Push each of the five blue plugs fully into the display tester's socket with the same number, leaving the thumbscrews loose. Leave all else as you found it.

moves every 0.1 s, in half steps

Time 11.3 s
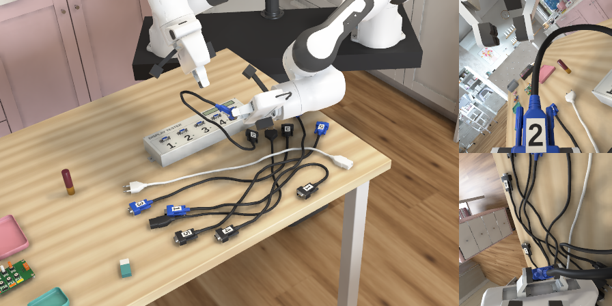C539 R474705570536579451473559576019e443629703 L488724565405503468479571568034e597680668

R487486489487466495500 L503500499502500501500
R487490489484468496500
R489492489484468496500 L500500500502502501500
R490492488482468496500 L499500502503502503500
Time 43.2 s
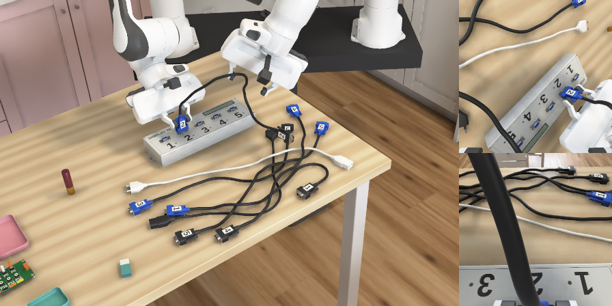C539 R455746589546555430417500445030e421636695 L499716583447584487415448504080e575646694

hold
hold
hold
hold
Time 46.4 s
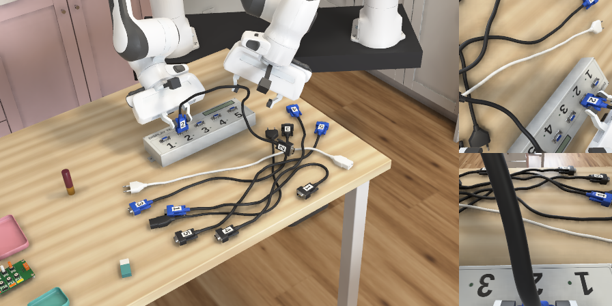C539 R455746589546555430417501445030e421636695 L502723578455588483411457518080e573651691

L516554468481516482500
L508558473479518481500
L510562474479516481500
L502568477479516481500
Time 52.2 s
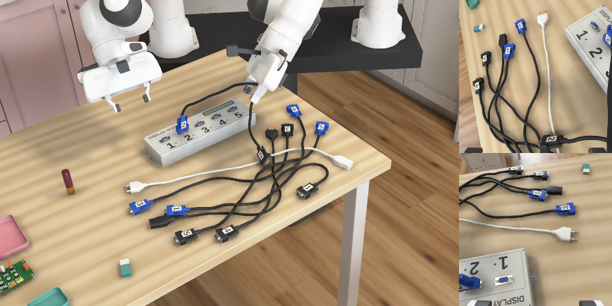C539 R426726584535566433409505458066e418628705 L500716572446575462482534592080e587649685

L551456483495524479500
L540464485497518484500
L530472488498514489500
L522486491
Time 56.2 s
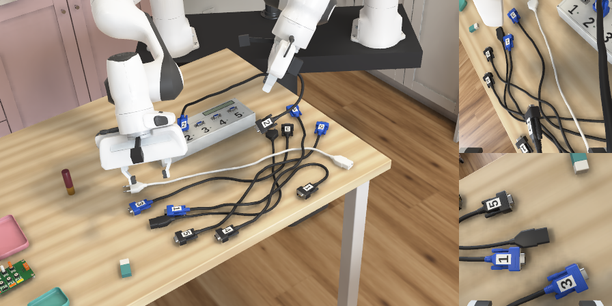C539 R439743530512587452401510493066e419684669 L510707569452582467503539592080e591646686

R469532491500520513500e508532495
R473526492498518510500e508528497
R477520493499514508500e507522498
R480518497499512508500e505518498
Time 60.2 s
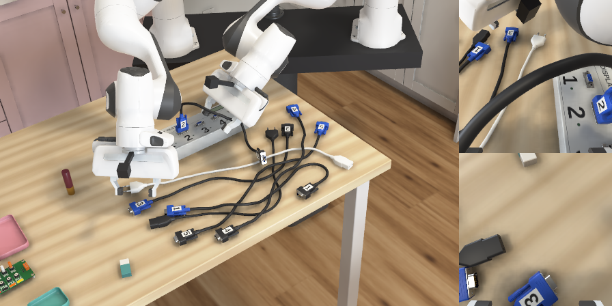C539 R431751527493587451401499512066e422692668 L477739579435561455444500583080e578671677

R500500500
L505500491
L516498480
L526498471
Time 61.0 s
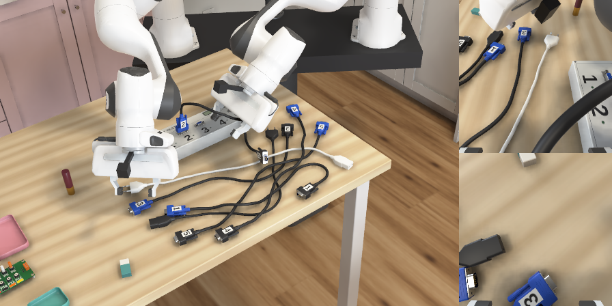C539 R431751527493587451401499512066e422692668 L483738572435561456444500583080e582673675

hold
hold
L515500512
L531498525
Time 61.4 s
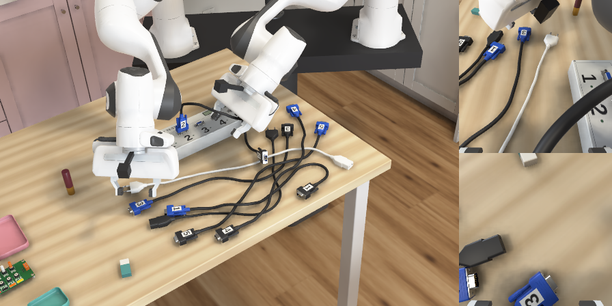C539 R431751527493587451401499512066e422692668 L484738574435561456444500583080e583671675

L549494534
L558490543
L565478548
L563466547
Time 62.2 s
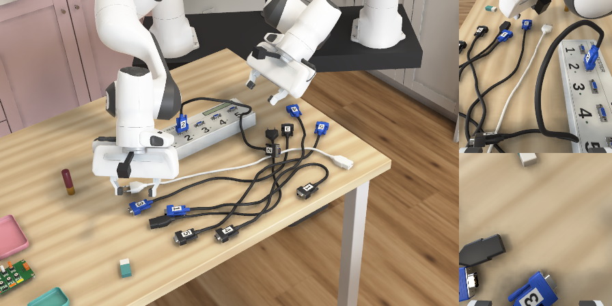C539 R431751527493587451401499512066e422692668 L507726591435561455443500582080e607648680

L510486508
R500500500
L500500500
hold
R500502500
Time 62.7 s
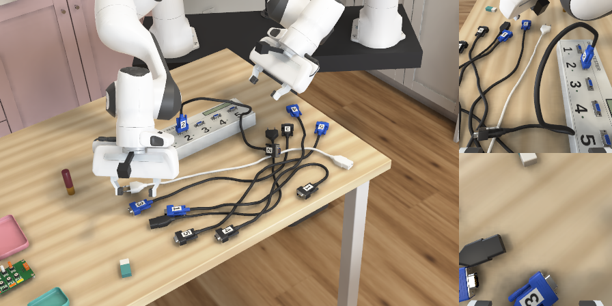C539 R431751527493587451401499512066e422692668 L509724592435561455444500583080e609647681

R500516500
R503530503499500497500
R503542503
R499540502498502499500
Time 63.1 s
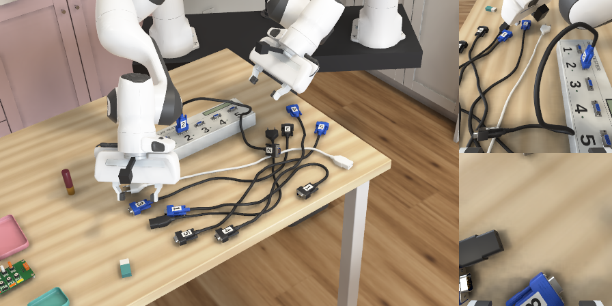C539 R431757528494587450401500512066e422695668 L509724592435561456444500583080e609647681

R504534501
R500522500
R498510499
R502506501
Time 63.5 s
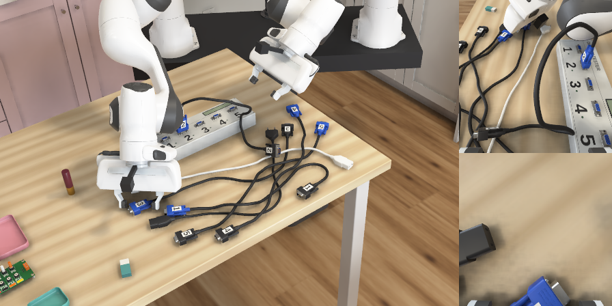C539 R431762528494586450401500513066e423699668 L509724592435561456444500583080e609647681

hold
R502500501500500500460
R500500500500500500460
R500500500500500500460
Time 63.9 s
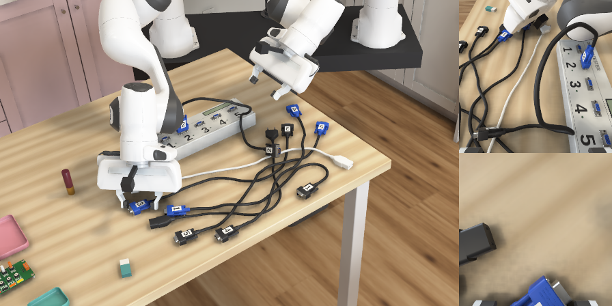C539 R431762528494586450401500513055e423699668 L509724592435561456444500583080e609647681

R500500500500500500460
R498498499500500500490
R494478500497498501490 L501498498507498503500
R489454500495494502490 L501494496517496506500
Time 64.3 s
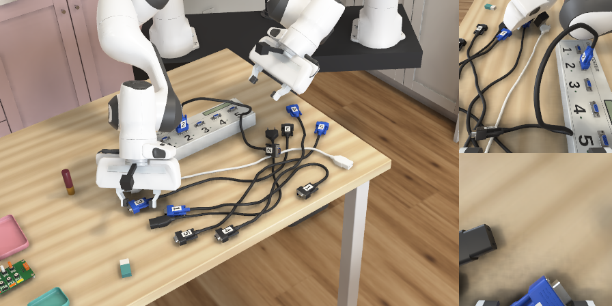C539 R431759528494586449401499511054e422697668 L509724592434562457443495582080e609647681

R492426505491484507500 L503488493524494509500
R500414511487476512500e451418516 L503488493530492511500e504492506
R510414514484474513500 L503486493534492513500
R518424515483472511500 L500484494534492513500
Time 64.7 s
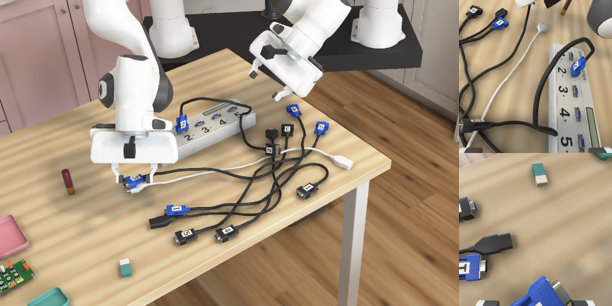C539 R432741530496579439401490495054e414680671 L509721590430564469440471574080e611646682

R524432515482470513500 L505488491534490513500
R522434515482470514500 L503486493534492513500
R529438515484470515500 L504486491534492513500
R530442516484472513500 L504486489534492513500
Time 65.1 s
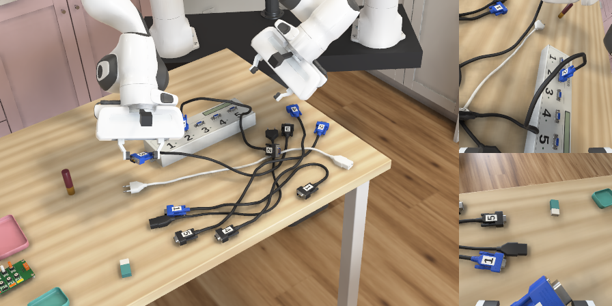C539 R438727534502570428406477475054e410669675 L509718588426564481439447559080e612646682

R530444516482472513500 L502486490534492513500
R530446516482470513500e485474516 L504486491532492512500
R532446516484470515500e486478514 L503486493532492512500
R534446517482470514500 L501486492534492513500
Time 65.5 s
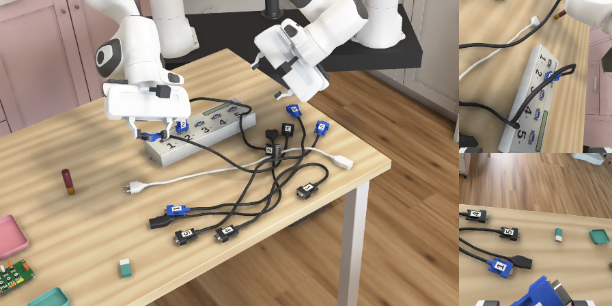C539 R445715538511560421417462459054e409662679 L510715586420560492442428538080e613647681

R536448518482470513500 L502486490534492513500
R534452517482472513500 L502484490534492513500
R536454518482472513500 L501484492534492513500
R540454517484470515500 L502486490531492514500
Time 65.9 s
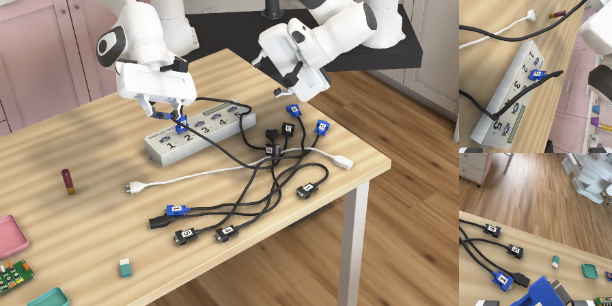C539 R452706541522552417430449450054e408657681 L510712584416554500447417516080e614650679

R538454519482470514500 L502486490531490514500
R540456519482472513500 L502486490534492513460
R542458520482472513500 L501484492534492513460
R542460518482470514500 L500486489533492515460
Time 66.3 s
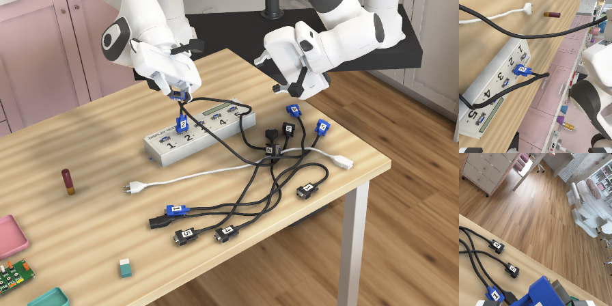C539 R463695546537543417451433444054e406656683 L510708582410543507457411487080e615654676

R544462521482470513500 L500484489533492515500
R546462520482472513500 L502486490534492513500
R548464520482472513500 L502484490534490513477
R548466520482472513500 L500484489533490515500
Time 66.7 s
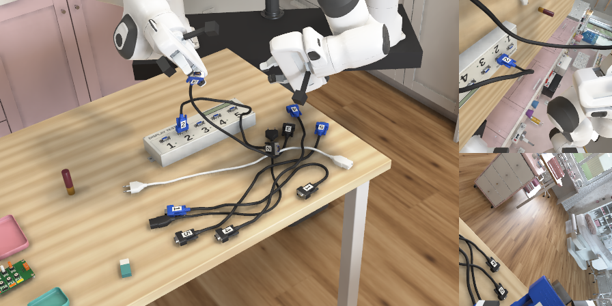C539 R473686550550537422472421445054e400660684 L511705580405531510468414460040e616657674

R550470521482472513500 L500486489531492514500
R555472523482472513500 L502484490531492514500
R563480526482472513500 L502484488533492515500
R564488524484474513500 L500484489533492515500
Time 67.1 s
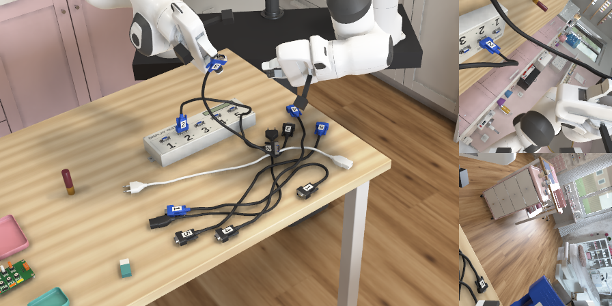C539 R484681555561533428490413452054e396668682 L510701578402519511478423440036e617661673

R558504517490482509500 L500486487534492513500
R544512512495490502500 L502484490534492513500
R524512505497496501500 L500484487533490515500
L499486487533490515500
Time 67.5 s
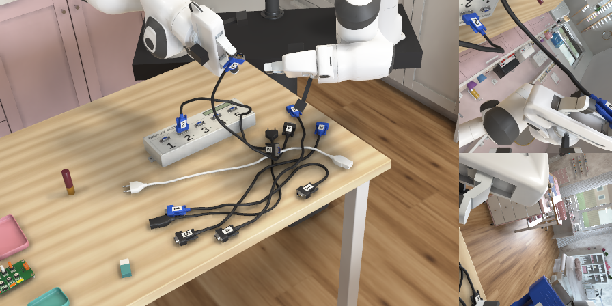C539 R494683558566532432498410456054e398671680 L510698575400507507490440420036e617663672

L498484489531492514500
R499500502 L500484489531492514500
L500484487534490513500
L499484487534490513500
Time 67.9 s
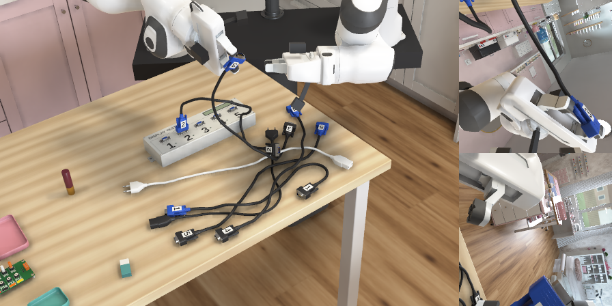C539 R494683558566532432498410456054e398671680 L510694572400494499503466406036e618664671

R500500500500498500500 L498484489533492515500
L499486487533492515500
L499484487532490512500
L496482488532490512500
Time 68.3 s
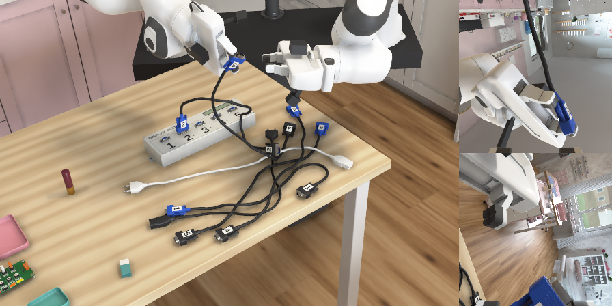C539 R494682558567532433498410456054e398672680 L510690569402486490512492401036e619665671

L497484486534490513500
L495486485534492513500
L494484487531492514500
L492482486531490514500
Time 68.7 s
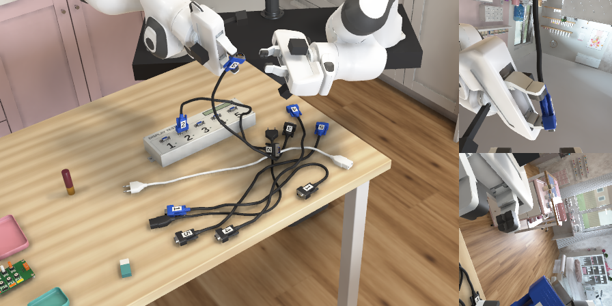C539 R494683558567532433498410456054e398671680 L509687566404480480517516403036e619665671

L490484486532490512500
L487484484530492511500
L482486485524494509500
L484488485517496506500
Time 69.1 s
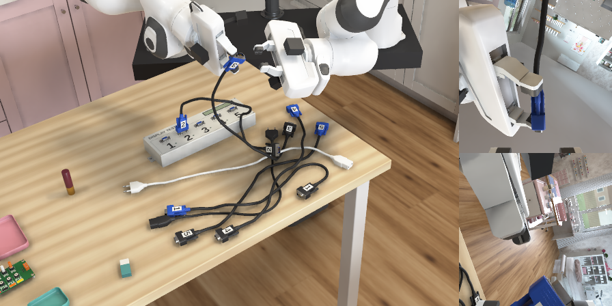C539 R494683558567532433498410456054e398671680 L506683562408478469520541411036e616665671

L489492494
hold
L500500500500498500500
hold
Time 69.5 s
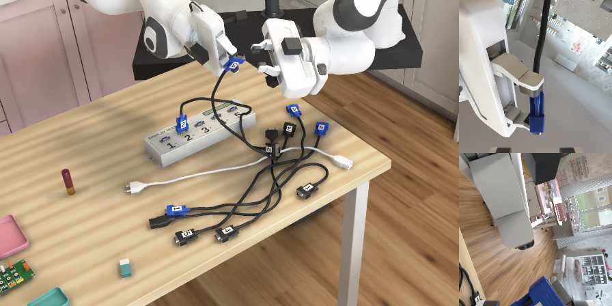C539 R494683558567532433498410456054e398671680 L505683562408478467521543412036e614666671

hold
L488496491499502504500
L476492485498504506500
L463492484499502504500
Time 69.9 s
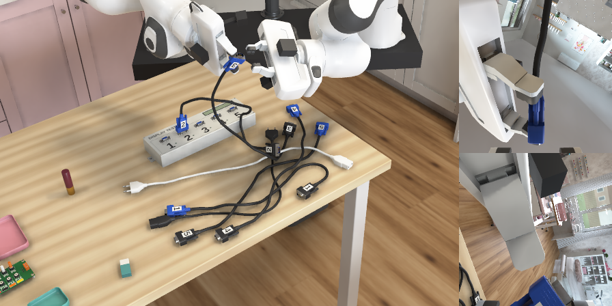C539 R494683558567532433498410456054e398671680 L502682560408476469518543412036e611668670

R500500500 L463488484499500504500
L466490487
L479496492
L493496497
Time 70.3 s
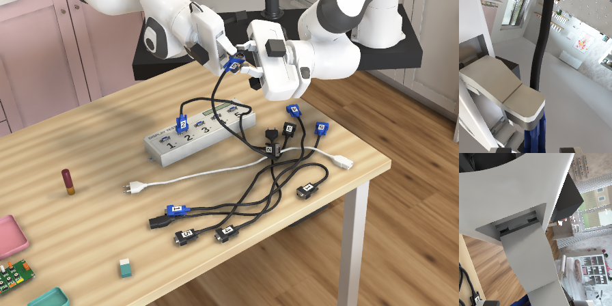C539 R494683558567532433498410456054e398672679 L495680557408474470517542411036e602672669

hold
L498500499
L500500500500500500464
L500500500
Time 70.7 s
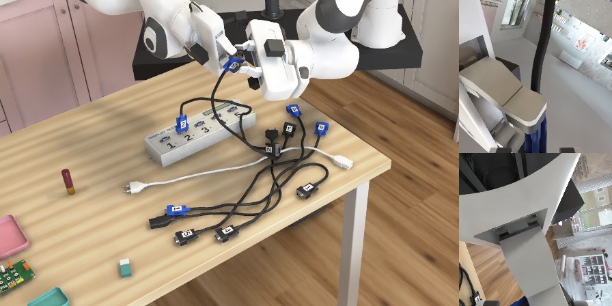C539 R494683558567532433498410456054e398672679 L495680557408474470518543411036e602672669

hold
hold
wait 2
R500500500500500500512
hold
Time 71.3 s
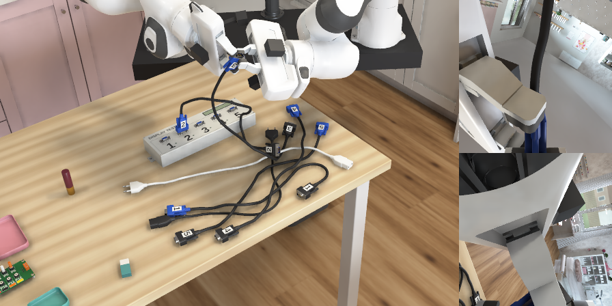C539 R494683558567532433498410456054e398672679 L495680557408474470518542411014e602672669

hold
hold
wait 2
R499498502
R498490512504504500500e495484509
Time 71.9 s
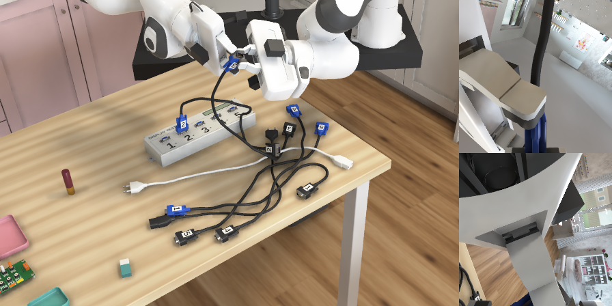C539 R494683558567532433498410456066e398671680 L495680557408474470518542411014e602672669

R497482520508506501500e494466517
R498478523512508502500
R500484522519510501500
R500488517521512501500
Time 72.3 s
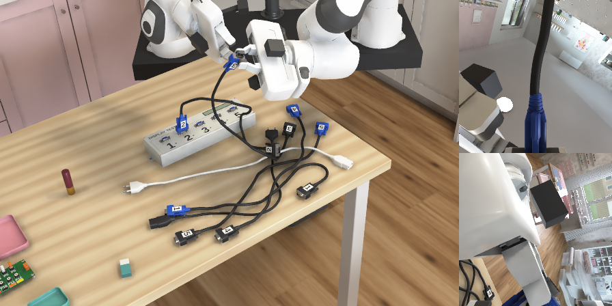C539 R494679562562539432495415448066e397662684 L495680557408474470518542411014e602672669

R501492515521514501500
R501492513522516500500 L501502503494498498500
R500494511523516500500 L502502505486498497500
R501498509523516500500 L501504509480500497500
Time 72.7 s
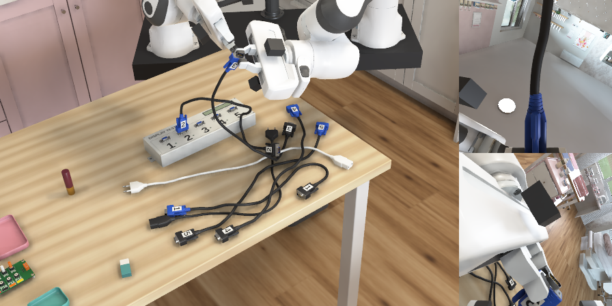C539 R494677565554550433488425435066e400653688 L495680558408474470519537409014e602672669

R503498510522516500500 L501506513474500495500
R503498510520518499500 L503506516468498494500
R502498507520518499500 L505506515464498493500
R502500507520518499500 L505510515465500491500
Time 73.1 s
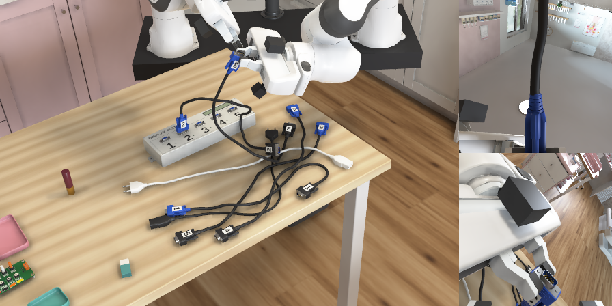C539 R494677567546560435477437426066e403647691 L496681561407472476521513403014e605672669

R502500507520518499500 L503510516465500491500
R503498508520518497500 L503508516464498493500
R502500507520518497500 L504508517464498493500
R502500507518520498500 L504508517464500493500
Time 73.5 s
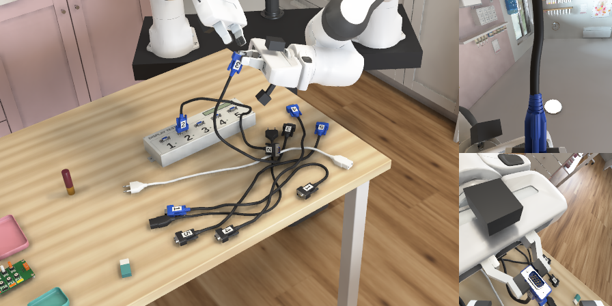C539 R495677569540568439466449421066e407643692 L496683564406472482523487403014e608672669

R502500507518520498500e514490503 L503506516464498493500
R503500508518520496500 L503508516465498491500e515502499
R498502506518520496481 L503508516467498492500e515502499
R503500508518518496500 L504508517466500494500
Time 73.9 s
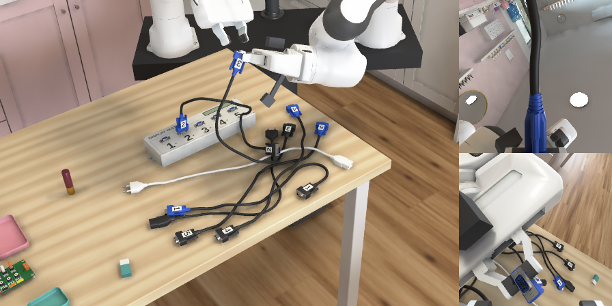C539 R495677570532577444451463421066e410641693 L497685568404474489522456413014e611672668

R503502508518520496500 L504508517464500493500
R500504504518520496500 L504508517462498492500
R504500506517520496500 L503508516464498493500
R500502506517520496500 L501508515465498491500
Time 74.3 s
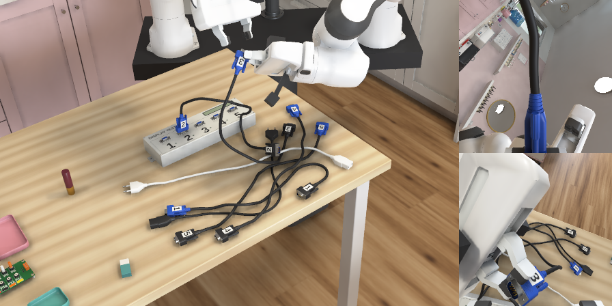C539 R495678572526583451437476426066e414639693 L498687572403477495520432430014e613671669

R502502507517520496500 L504508517465498491500
R502502507517520496500 L505506515464498493500
R502502505517520496500 L503508516464500493500
R500502506517522496500 L500510517465500491500
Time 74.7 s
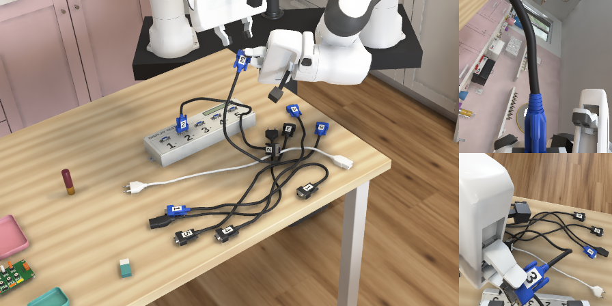C539 R496678573523588458425488434047e417639693 L498689576402482499516414452014e615669669

R502502507517522496500 L505508515465498491500
R503500508517520496500 L505508515464498493500
R502502505517520496500 L503508516464498493500
R502502507517520496500 L502508518464498493500
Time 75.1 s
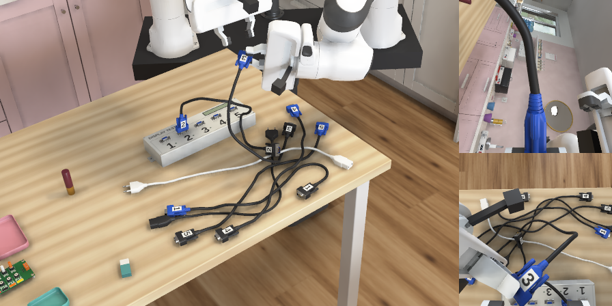C539 R496678574520592465416498445047e420639692 L499691578401487502512404475014e617667670

R502502507518520496500 L505506515463498490500
R502504507519520494500 L503508514463500490500
R502504507517520496500 L501510515464500493500
R502502507517520496500 L503510516464498493500
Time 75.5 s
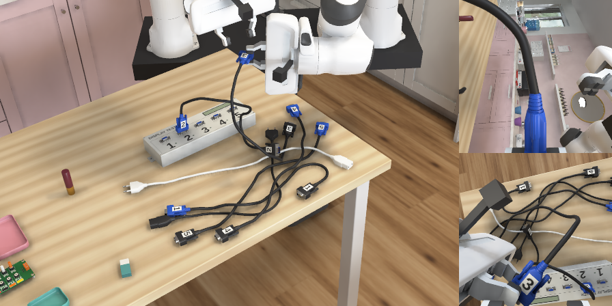C539 R496679576519595476408509462047e423640690 L500693583400495503505400507014e619664672

R503502508518520496500 L505508515464498493500
R501504509518520496500 L503506516465498491500
R501504509518520496500 L501508515465498491500
R501504509518518496500e508516486 L504508512466498494500
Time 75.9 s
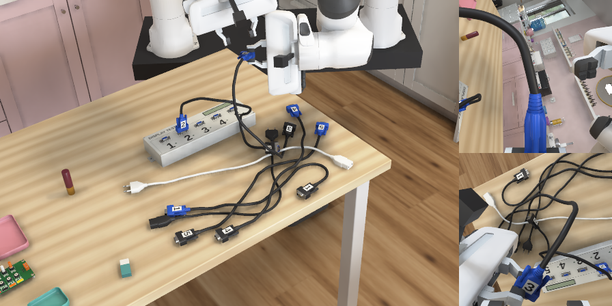C539 R497680578520597487404517480047e426641688 L501695586400502502498406535014e622660673

R503502508518518496500 L505506510472500494500
R501504509520518497500 L501504509479500494500
R502504511520518497500 L499502508484500496500
R502506511520518497500 L501502503492500499500
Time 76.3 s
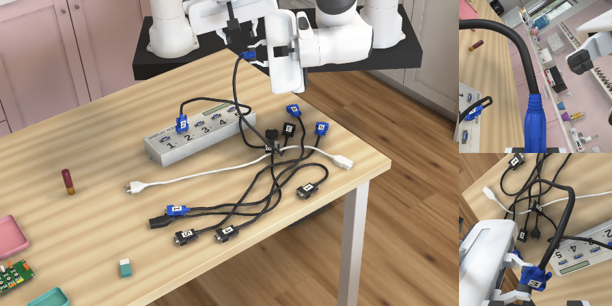C539 R497681580522598499402522497047e428645685 L501696588400507500494414551014e623659674

R502506511522518500500 L502500501
R503506514522516500500
R503506516522514500500
R501510515520512499500
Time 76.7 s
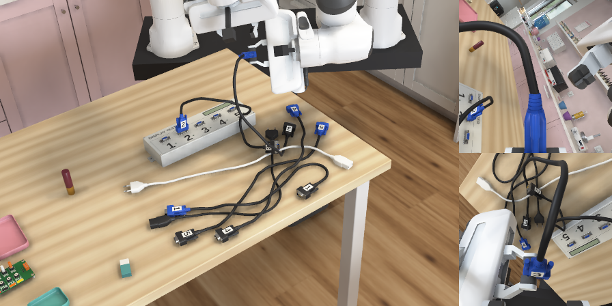C539 R498682583523597512403522513047e432648683 L501696588400507501495415552014e623659674

R505512515518510498500
R506512517515508499500
R507512515510506502500
R503510510506502502500
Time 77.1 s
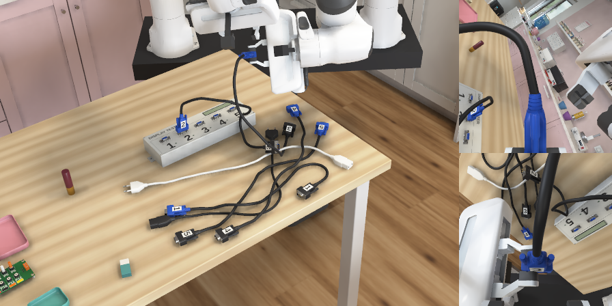C539 R499684586525595520405520522047e432650681 L501696588400507501495415552014e623659674

hold
hold
hold
hold
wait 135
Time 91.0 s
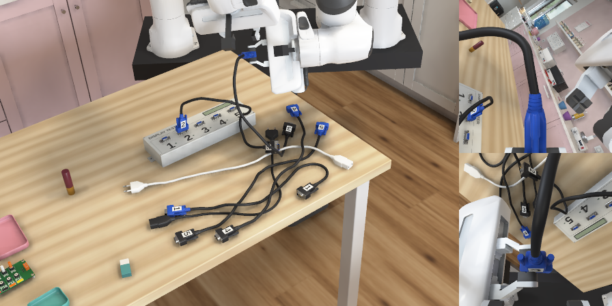C539 R499685587524595521404519522047e433650681 L501696588400507501495415552014e623659674

hold
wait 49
R504514500501498498500
R505528498503498497500
R504538491503498499500
